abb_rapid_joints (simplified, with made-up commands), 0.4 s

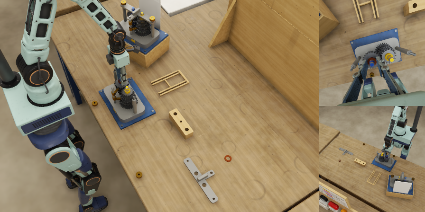R joints -3 19 -3 135 2 27 -3, 362 0 157, -1 0 -100, 1 -100 0, 31. Torso joints 451. Base. Camera 28 -932 1301, 29 50 -81, 87 -50 0
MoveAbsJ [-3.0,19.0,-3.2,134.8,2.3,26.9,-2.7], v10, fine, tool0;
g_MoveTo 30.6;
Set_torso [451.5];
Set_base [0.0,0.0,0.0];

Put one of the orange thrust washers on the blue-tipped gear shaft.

MoveAbsJ [-2.9,18.8,-3.2,135.2,2.3,26.7,-2.8], v10, fine, tool0;
g_MoveTo 43.8;
